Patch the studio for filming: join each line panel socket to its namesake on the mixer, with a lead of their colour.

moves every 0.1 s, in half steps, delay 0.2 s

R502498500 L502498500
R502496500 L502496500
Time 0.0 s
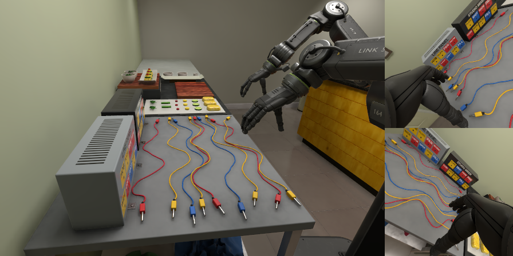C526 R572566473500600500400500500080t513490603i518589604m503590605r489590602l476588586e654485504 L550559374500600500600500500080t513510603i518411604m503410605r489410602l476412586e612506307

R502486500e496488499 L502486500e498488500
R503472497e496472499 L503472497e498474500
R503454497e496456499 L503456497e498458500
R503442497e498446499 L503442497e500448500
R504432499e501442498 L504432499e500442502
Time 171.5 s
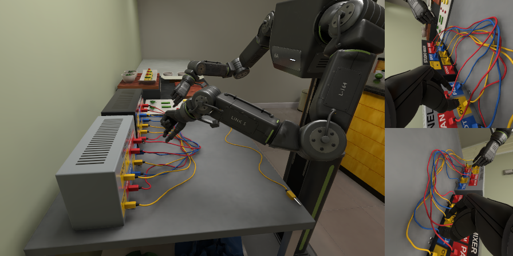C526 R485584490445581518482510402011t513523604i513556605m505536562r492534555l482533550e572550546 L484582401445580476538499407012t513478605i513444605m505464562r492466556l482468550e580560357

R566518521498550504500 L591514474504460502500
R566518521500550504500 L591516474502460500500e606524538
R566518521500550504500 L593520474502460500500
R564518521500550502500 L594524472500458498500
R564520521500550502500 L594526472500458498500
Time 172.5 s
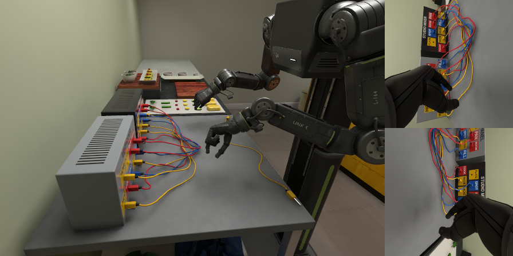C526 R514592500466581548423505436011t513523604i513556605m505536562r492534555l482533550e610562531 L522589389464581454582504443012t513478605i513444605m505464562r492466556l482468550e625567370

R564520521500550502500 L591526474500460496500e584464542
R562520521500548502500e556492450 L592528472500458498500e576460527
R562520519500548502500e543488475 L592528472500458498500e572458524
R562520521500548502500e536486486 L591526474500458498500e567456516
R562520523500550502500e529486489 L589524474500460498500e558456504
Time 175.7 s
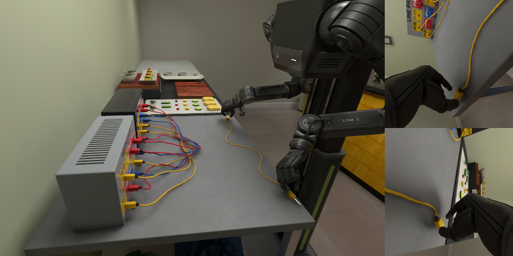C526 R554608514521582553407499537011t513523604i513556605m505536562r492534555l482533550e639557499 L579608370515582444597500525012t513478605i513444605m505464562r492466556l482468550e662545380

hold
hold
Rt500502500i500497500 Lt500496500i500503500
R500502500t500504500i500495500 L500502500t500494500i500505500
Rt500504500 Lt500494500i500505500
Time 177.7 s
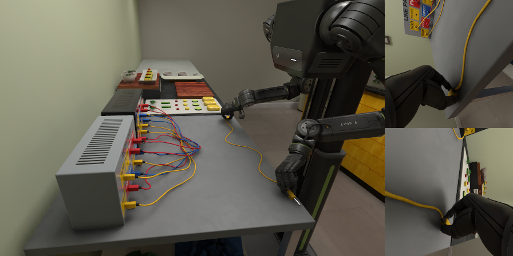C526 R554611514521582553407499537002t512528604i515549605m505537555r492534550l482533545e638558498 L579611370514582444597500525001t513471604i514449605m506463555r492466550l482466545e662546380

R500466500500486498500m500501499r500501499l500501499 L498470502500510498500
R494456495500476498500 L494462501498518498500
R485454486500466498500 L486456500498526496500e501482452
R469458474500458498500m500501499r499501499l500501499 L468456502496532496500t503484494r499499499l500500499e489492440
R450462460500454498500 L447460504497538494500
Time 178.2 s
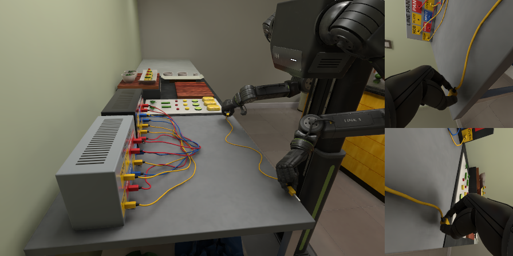C526 R553606514517582555404500529002t513528604i515549606m505537553r492535548l482534543e640556501 L578607370512582443598499519002t513471604i514449605m506462553r492465548l482465543e663544378

R435466448500452498500 L425464504497540494500
R426470441500450498500 L411468504497542492500
R422470439500450498500t504516494r500501499 L405468505499542492500
R422470439500450498500 L403468507499542492500
R422470439500452498500e422534536 L403468507499542494500
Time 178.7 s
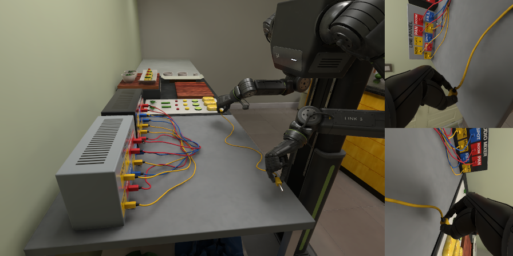C526 R542598505499581558400502496003t513528604i515549606m505538552r491535547l482535543e635558509 L565599371500580440600495492002t513471604i514449605m506462553r491465547l482465542e657546365

R422470441498452498500e418532529 L405468507497542494500
R422470441498452498500e423530507 L405468505497542494500
R422470441498450498500e422528499 L405468505499542494500
R422470439500450498500 L403468503499542492500
R422470441500450498500 L403468505499542492500
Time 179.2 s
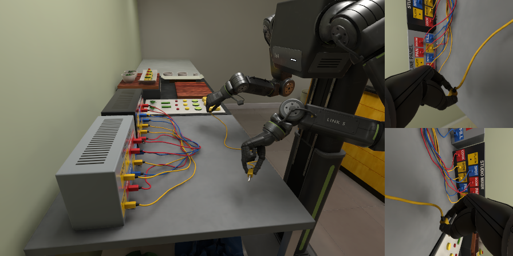C526 R525592492481581555408504462003t515528604i515550606m505538552r491536547l482535543e620565514 L545592372486579441592489463002t513471604i514449605m506462553r491464547l482465542e638553352

R424470441498450498500 L405468505499542492500
R424470443498450498500 L405466505499542494500
R422470443498450498500 L405468505499542494500
R422470441498452498500e380494525 L405468505499540494500
R418474439498452498500 L401472505499540494500
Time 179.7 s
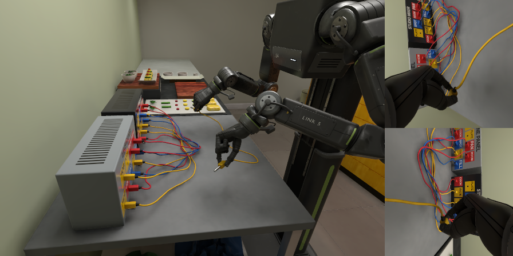C526 R508586479464581546427506432003t515528604i515550606m505538552r491536547l482535543e601569516 L524586373473580446576483438002t513471604i514449605m506462553r491464547l482465542e616553341

R415480436500452498500 L399478505498540496500
R411488434500450498500 L395484506500540498500
R407492429502450500500 L393490506500540500500
R405496429502450500500 L389494506502540502500
R403498429502450500500 L389498506502540504500t504484494r500499500
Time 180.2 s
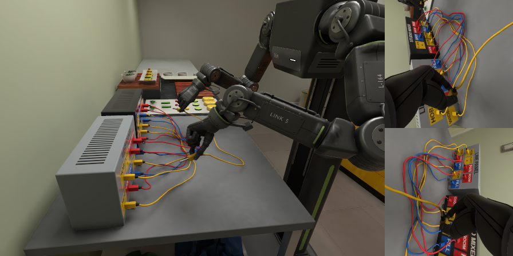C526 R490582465452582532455508411003t515528604i515550606m505538552r491536547l482535543e576567518 L503581374462580454555479419002t513471604i514449605m506462553r491464547l482465542e595550337

R407502433500450500500 L393502506502540504500
R414508440500452498500 L403510505500540502500
R428516456500452498500 L419518503500538500500
R443526471500454498500 L437528501498536500500
R459530487500462500500 L458530499498530500500
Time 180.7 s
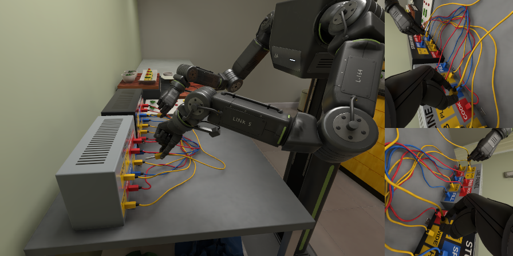C526 R471583451444582515488510401003t515528604i515550606m505538552r491536547l482535543e554560513 L480582375450580467530480407002t516471604i514450605m506462553r491464547l482465542e577546340

R472526495498472500500 L474526499498524500500
R486516500498482500500 L488516501t500484494
L496508500500508500500
L500502500
hold
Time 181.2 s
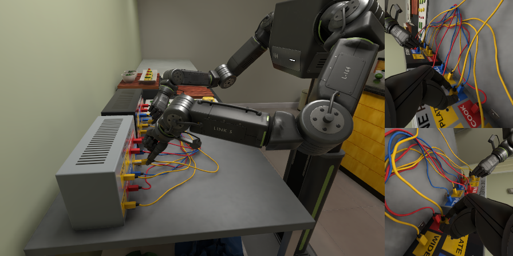C526 R463588448443582502511510401003t515528604i515550606m505538552r491536547l482535543e545554511 L471587375445580476512479403002t515471604i514450605m506462553r491464547l482465542e568545344

hold
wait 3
R504498500 L506496503
R506498501
hold
L504498500
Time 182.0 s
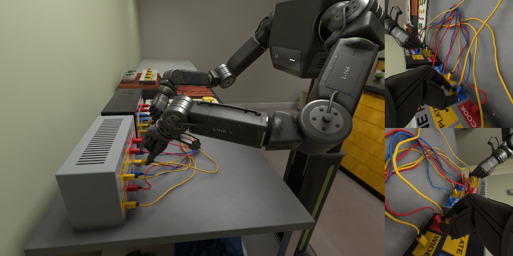C526 R463588448443582501512510401003t515528604i515550606m505538552r491536547l482535543e544554511 L472588375445580476511479403002t515471604i514449605m506462553r491464547l482465542e567545345

Rt501515495i501483493
R502498502
hold
hold
R500496502500496500500 L502498500500502500500
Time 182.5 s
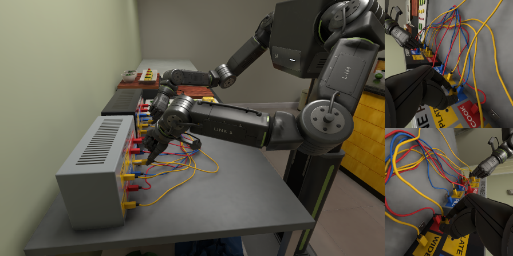C526 R463588448443582501512510401003t515528604i513549605m505538552r491536547l482535543e545554511 L472588375445580476511479403002t515471604i514449605m506462553r491464547l482465542e568545344

R498494502500490502500 L498498498498508500500i502517493
R494492501500484502500 L494496495498512500500
R490494501500486502500 L491496495
R488494499500490502500 L488498497500506500500
R488496499 L488498499
R490498499 L488498501
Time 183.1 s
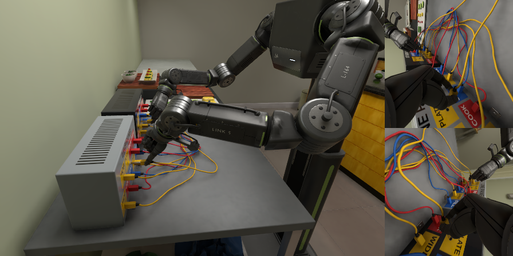C526 R462587448442582498518510402003t515528604i513549605m505538552r491536547l482535543e543552511 L471587375444580478506478403002t515471604i516450606m506462553r491464547l482465542e566544345

R490498499 L490498501
R490498499 L492498501
hold
Rt500516495
hold
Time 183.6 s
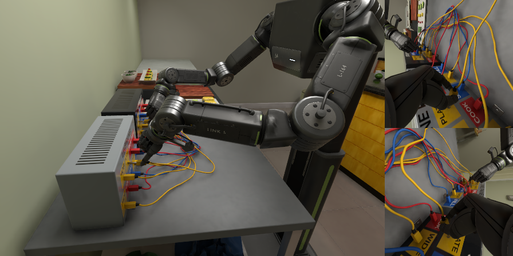C526 R459587447442581496520510403003t515528604i513549605m505538552r491536547l482535543e541551509 L468587374444580479505478403002t515471604i516450606m506462553r491464547l482465542e564543346

hold
R498498502 L496498500
R492498501 L488496499
R486498500 L482496498
R484498502t499515494 L482496500
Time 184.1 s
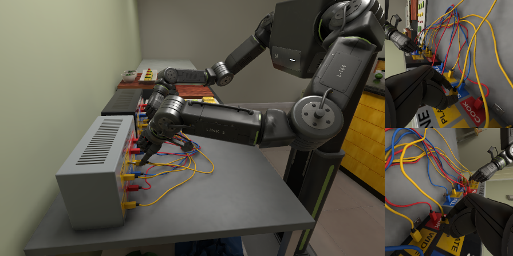C526 R459587447442581496520510403003t515528605i513549605m505538552r491536547l482535543e540551509 L467587374444580479506478403002t515471604i516450606m506462553r491464547l482465542e563543346

R484498502 L484498500
Rt498512496i502487495 Lt500488496i500514494
Rt500504499i501495499 Lt500496499i500505499
R500500502500500500500t500499500i500501500 L500498500t500501500i500499500
R510502503t500499500i500501500 L510500501t500501500i501499500
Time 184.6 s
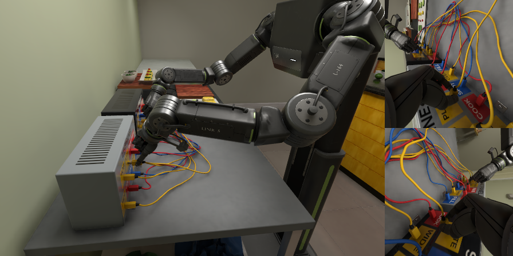C526 R456587447442581496520510403003t515528604i513549605m505538552r491536547l482535543e539549507 L465587374444580479505478403002t516471604i515450605m506462553r491464547l482465542e560542348

R520504504t500498500i500502499 L522504502t499502500i500498500
R530506505t500498500i500502500 L532504504t499502500i500498500
R534504506t498503499i501496499m500498510r500498509l501498507 L538504504t497497499i498503499m500501510r500503508l501502508
R528500505t498510497i501489497m500498509r500498507l501498506 L530500505t498490497i499510497m500501508r500502507l501502507
R514500502t499515495i502484494m500499504r500499504l500499503 L516500504t499484495i500515495m500500504r500501503l501501503
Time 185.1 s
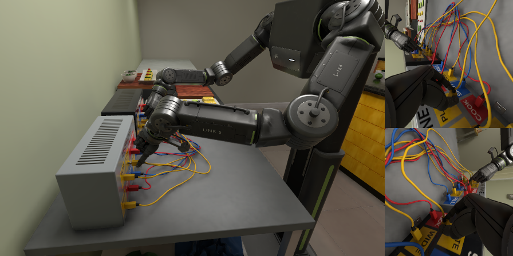C526 R458588447442581496520510403007t515526605i513552605m505538552r491536547l482535543e540550509 L466588374444580479505478403006t515474605i515447606m506462553r491464547l482465542e563543347

Rt499502501i500498501m500501503r500500503l500499503 Lt499498501i499502501m500500503r500500503l500500502
R500500500t500495501i500502501 L498500502t500503501i499497501
R500498500t500502499i501497499m500500502r500500502l500500502 Lt501496499i501504499m500500502r500500502
R496498502t500512496i502487495m500500498r500500498l500501498 L496498500t501487495i502513495m500500498r500500498l500499498
R490498501t501517494i503484493l501500498 L490498499t502484494i503516494l501500498
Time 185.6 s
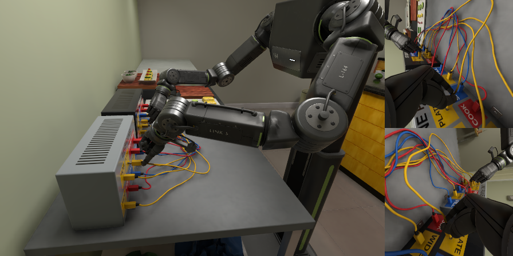C526 R461588448442581496520510403000t513530604i513548606m506537561r492534555l482532549e542552510 L470588374444580479505478403000t513469604i513451605m506464561r491466555l482467549e565544345

R484498498t501515495m500500497l501500498 L484498498t500487496i502513496m500500497
R476498497m500500497r500500498l501500498 L476498497t500486495i502514494m500500497r500500498l501500498
R472500497r500500498 L470500497i502515494r500500498
R466502496i496487495m500500497r500500498l500500498 L464500496t500485494m500500497r500500498l500500498
R464502496r500500498l500500498 L462500496r500500498l500500498
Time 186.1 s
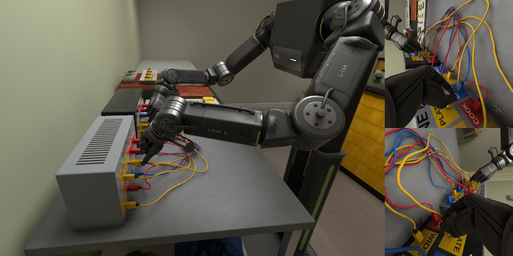C526 R459588447442581496520510403000t517531604i520545604m506537558r492534553l483533547e540551509 L468588374444580479505478403000t514468604i513453605m506463559r491466553l483467547e563543347

R468502496i496486494m500500497r500500498 L468502496m500500497r500500498
Rr500500498l500501498 Lr500499498l500499498
Ri501485493m500500498r500501498 Lm500500498r500499498
Rm500501498 Lm500499498
Rl500501499 Lr500499498l500499499
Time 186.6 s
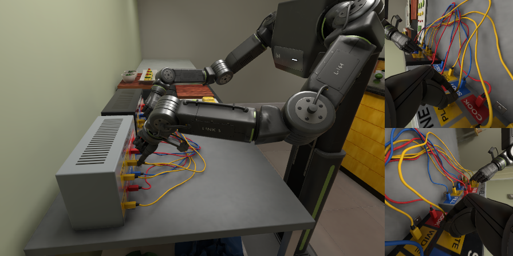C526 R457588447443582496521510403000t517533603i514546605m506537554r492534550l482533545e538548506 L465587374444580479505478403000t518467604i516453605m506463555r492466549l482467544e560542349

Rr500501499
R488500501t497511496i502488495m500500501 L488504497t497488495i500513494r500499500
R500500502t496503499i500497498r500500502l501499503 L500504498t496497498i499505497m500501504r500501502l500500501
R506500503t495493501i499507500m500499505r500499505l500499503 L504504500t495507501i498495500m500499506r500501505l501502505
R506500503t496490501i499510500m500499508r500499504l500498506 L504502500t496510501i498491501m500501509r500501507l500501504
R508494501t496489502i499510501l500499504 L506496501t496511501i498490501l500501503
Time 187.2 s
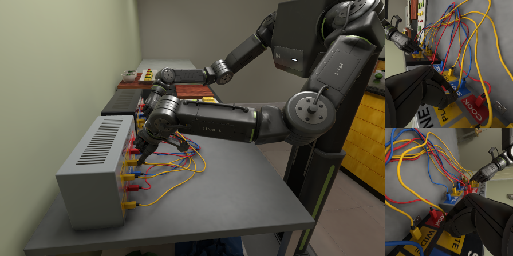C526 R457588447442582496521510403000t517533603i514546605m506538553r492535548l482535544e538549506 L465588374444580479505478403000t517467603i515453605m506463553r492465548l482465543e560542349

R512486503t497490501i499509501r500500502l500499503 L512486501t496510501i498490501l500500501
R521474508500502500500t499497500i500503500m500500502 L522474502500498500500t497505500i499497500r500500502l500500501
R528462517500506502500i500499500r500500502l500500501 L530462501502494500500t499500500l500500501
R532456534498516502500t500502500i500498500r500500502 L536456498504484502500t500498500i500502500l500500501
R534454552496526502500e537518546 L541454491506474503500t501498500l501501502
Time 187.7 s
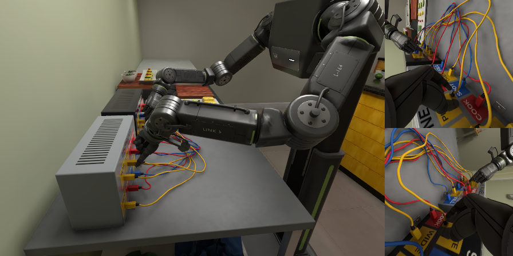C526 R458587447442581497520510403014t512521605i513558605m506537561r492534553l482532549e540550509 L466587374444580479506478403014t512479605i512442605m506464562r492466555l482467548e563543347

R534456570494536501500t500494500i500506500 L544458487508466505500t501505500i500495500
R535460582494542501500t500488500i500512500 L546460483509460505500t501511500i500489500l500500501
R532464588494546501500 L546462483511456507500t500511500i500489500
R532464590494548501500 L546464481511454507500
R532464590496548502500 L546464481511454507500
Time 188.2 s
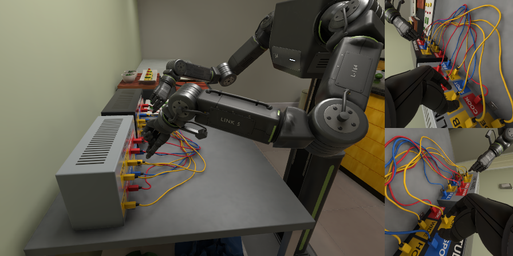C526 R464578458441581505502508400019t512517605i513561605m506536562r492534555l482533550e548553519 L474578372447580472524482404018t513482605i512439606m506464562r492466556l482467550e572543340

R532464590496548502500 L544464481511454505500
R532464590496548502500 L544464481511454505500
R532464590494548501500e549508530 L547464479511454505500
R532464590494548501500e545508525 L545464479511454507500
R531466586494546501500e540506521 L544466481509456505500
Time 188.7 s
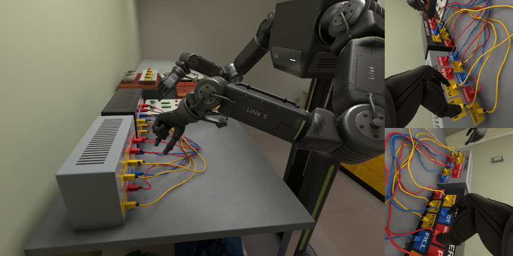C526 R471570477445581521468504405029t512510604i513568605m506536562r492534555l482533550e559556530 L484571367454580462554492416029t512489604i512432606m506464562r492466556l482467550e582544335

R526470575496540502500e532504518 L538472484509462505500
R520478557498530500500 L530478487506470503500
R512486538500520500500 L519486492504480502500
hold
hold
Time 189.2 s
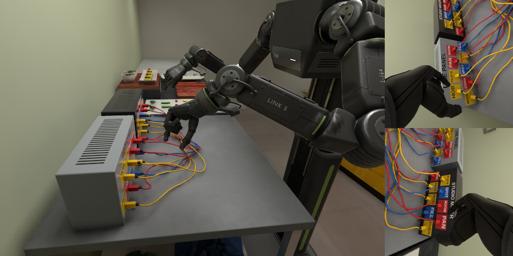C526 R477564494453582533441499419029t512510604i513568605m506536562r492534555l482533550e567557535 L492564363463582456576500435029t512489604i512432606m506464562r492466556l482467550e590546335

hold
hold
R504498500
hold
hold
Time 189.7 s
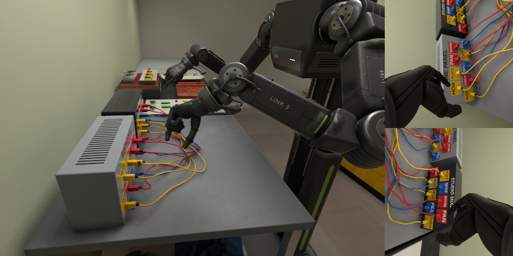C526 R477563497454582536438500422029t512510604i513568605m506536562r492534555l482533550e568557535 L493564363465582455579500439029t512489604i512432606m506464562r492466556l482467550e590546335

hold
hold
hold
hold
hold
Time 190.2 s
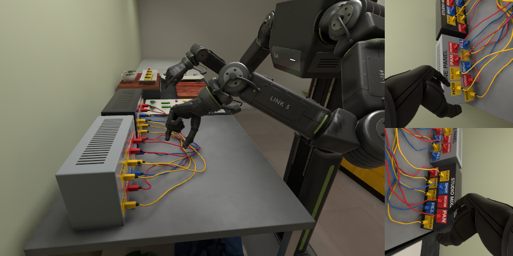C526 R478563497454581536438500422029t512510604i513568605m506536562r492534555l482533550e568557535 L493564363465582455579500439029t512489604i512432606m506464562r492466556l482467550e590546335

done
